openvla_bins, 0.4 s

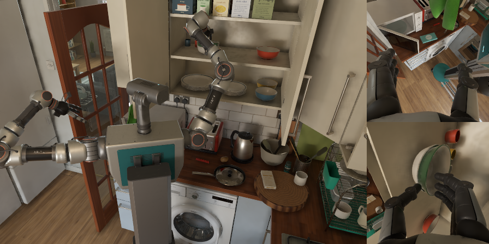R 148 -515 1657, 22 23 95, 12 -97 21, 27, tips 0 -23 145, 23 22 146, 0 21 146, -23 22 147. L -588 -33 1482, 63 39 67, 55 38 -74, 126, tips 0 76 145, 23 -74 147, 0 -74 147, -23 -74 147. Base. Camera 2225, 1 -86 -51

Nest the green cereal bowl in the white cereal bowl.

124 142 126 134 116 139 55 128 128 128 128 128 128 128 128 128 128 128 128 128 128 128 128 128 128 255 128 128 128 128 128 128 128 128 128 128 128 128 128 128 128
